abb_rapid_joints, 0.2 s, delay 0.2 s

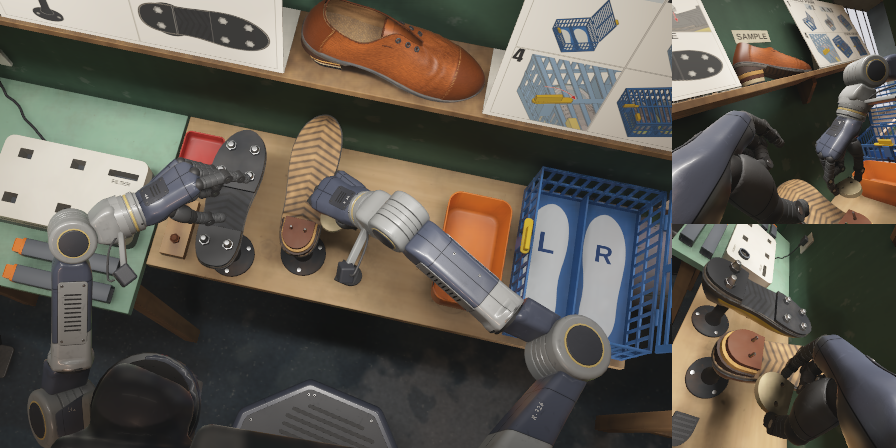R joints 9 75 -80 82 72 -59 -10, 478 126 225, 14 -2 -99, 19 98 1, 28, tips 15 17 124, 15 77 125, 6 43 69, -10 41 61, -21 40 55. L joints 106 43 -67 115 112 -67 -31, 402 271 357, 41 -62 -67, -69 28 -67, 45, tips 15 -5 124, 15 -88 125, 6 -43 74, -9 -40 66, -21 -39 60. Torso joints 646. Base. Camera 140 -8 1407, 26 10 -96, 38 -93 0
T_ROB_R: MoveAbsJ [8.7,75.5,-80.3,82.2,72.4,-59.1,-10.0], vmax, fine, tool0;
T_ROB_R: g_MoveTo 27.9;
T_ROB_R: Set_thumb [14.8,17.2,124.2];
T_ROB_R: Set_index [15.4,76.6,125.2];
T_ROB_R: Set_middle [6.3,43.5,68.7];
T_ROB_R: Set_ring [-9.5,41.2,61.0];
T_ROB_R: Set_little [-21.2,40.1,55.4];
T_ROB_L: MoveAbsJ [106.0,42.7,-67.0,114.8,111.8,-67.2,-30.8], vmax, fine, tool0;
T_ROB_L: g_MoveTo 45.5;
T_ROB_L: Set_thumb [15.1,-5.1,124.1];
T_ROB_L: Set_index [14.6,-88.0,125.3];
T_ROB_L: Set_middle [6.1,-43.2,74.3];
T_ROB_L: Set_ring [-9.5,-39.9,66.1];
T_ROB_L: Set_little [-20.8,-39.2,59.8];
Set_torso [646.2];
Set_base [0.0,0.0,0.0];

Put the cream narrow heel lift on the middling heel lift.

T_ROB_R: MoveAbsJ [-1.3,78.5,-76.2,68.9,85.5,-61.3,-31.2], vmax, fine, tool0;
T_ROB_R: g_MoveTo 13.3;
T_ROB_R: Set_thumb [14.6,21.4,124.5];
T_ROB_R: Set_index [15.1,72.4,124.4];
T_ROB_R: Set_middle [6.2,43.5,68.6];
T_ROB_R: Set_ring [-9.6,41.3,60.8];
T_ROB_R: Set_little [-20.9,40.1,55.3];
T_ROB_L: MoveAbsJ [106.1,42.5,-67.1,114.9,111.7,-67.3,-30.9], vmax, fine, tool0;
T_ROB_L: g_MoveTo 45.4;
T_ROB_L: Set_thumb [15.0,-5.2,124.1];
T_ROB_L: Set_index [14.6,-87.2,124.6];
T_ROB_L: Set_middle [6.1,-43.3,73.6];
T_ROB_L: Set_ring [-9.5,-39.9,66.0];
T_ROB_L: Set_little [-20.6,-39.2,60.0];
Set_torso [647.0];
Set_base [0.1,-0.2,0.0];
